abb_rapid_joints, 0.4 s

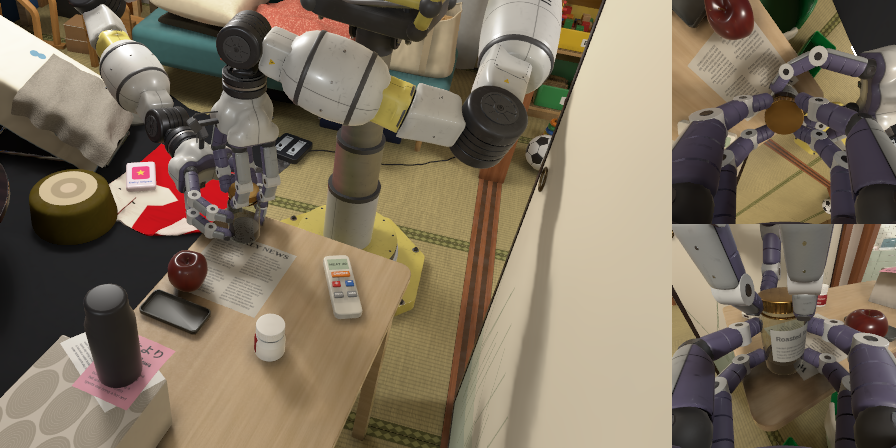R joints 45 49 -83 109 -141 -6 -76, 644 -24 50, 42 89 -17, 91 -42 0, 63, tips 30 -45 234, 29 43 234, -29 44 234, -29 -44 234. L joints 73 12 -74 94 72 -104 130, 646 -17 132, 2 1 -100, -60 -80 -2, 34, tips 31 29 233, 29 -30 233, -29 -29 233, -29 30 233. Torso joints 544. Camera 1573 560 986, -71 -27 -65, -43 90 9
T_ROB_R: MoveAbsJ [44.7,48.5,-82.8,108.9,-141.5,-5.6,-76.5], vmax, fine, tool0;
T_ROB_R: g_MoveTo 62.5;
T_ROB_R: Set_thumb [29.6,-44.7,233.6];
T_ROB_R: Set_index [29.5,43.4,233.7];
T_ROB_R: Set_middle [-29.5,44.3,233.8];
T_ROB_R: Set_ring [-29.5,-44.0,233.7];
T_ROB_L: MoveAbsJ [72.7,11.6,-73.5,93.6,72.2,-103.5,130.4], vmax, fine, tool0;
T_ROB_L: g_MoveTo 33.6;
T_ROB_L: Set_thumb [30.9,29.0,233.3];
T_ROB_L: Set_index [29.5,-30.1,233.0];
T_ROB_L: Set_middle [-29.5,-29.0,233.1];
T_ROB_L: Set_ring [-29.5,29.8,233.2];
Set_torso [543.5];

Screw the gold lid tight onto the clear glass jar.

T_ROB_R: MoveAbsJ [44.8,48.6,-82.8,109.1,-141.5,-5.6,-76.4], vmax, fine, tool0;
T_ROB_R: g_MoveTo 47.8;
T_ROB_R: Set_thumb [29.6,-19.6,226.2];
T_ROB_R: Set_index [29.5,7.2,221.6];
T_ROB_R: Set_middle [-29.5,7.1,221.6];
T_ROB_R: Set_ring [-29.5,-7.4,221.5];
T_ROB_L: MoveAbsJ [75.7,12.6,-76.9,93.6,75.7,-100.2,86.0], vmax, fine, tool0;
T_ROB_L: g_MoveTo 19.0;
T_ROB_L: Set_thumb [29.8,5.8,224.1];
T_ROB_L: Set_index [29.5,3.0,219.5];
T_ROB_L: Set_middle [-29.5,4.0,219.9];
T_ROB_L: Set_ring [-29.5,-4.7,219.2];
Set_torso [542.5];
